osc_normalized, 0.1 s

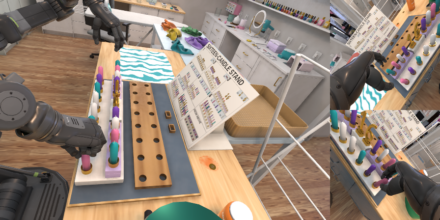R 421 -212 114, 1 2 -100, 90 43 2, 13, tips 14 33 124, 24 60 125, 6 62 125, -10 43 56, -22 41 51. L 447 217 217, 0 0 -100, -91 42 0, 70, tips 15 -4 124, 24 -89 125, 6 -89 125, -10 -40 66, -21 -39 59. Base. Camera 492 -510 508, 26 74 -62, 96 -17 20

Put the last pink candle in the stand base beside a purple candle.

[0.000, 0.000, -0.015, 0.000, 0.000, 0.000, 0.72, 0.000, -0.014, 0.004, 0.000, 0.010, 0.003, 0.000, 0.013, 0.003, 0.000, 0.000, 0.000, 0.000, 0.000, 0.000, 0.000, 0.000, 0.000, 0.000, 0.000, 0.000, -0.46, 0.000, 0.000, 0.000, 0.000, 0.000, 0.000, 0.000, 0.000, 0.000, 0.000, 0.000, 0.000, 0.000, 0.000, 0.000, 0.000, 0.000, 0.000]
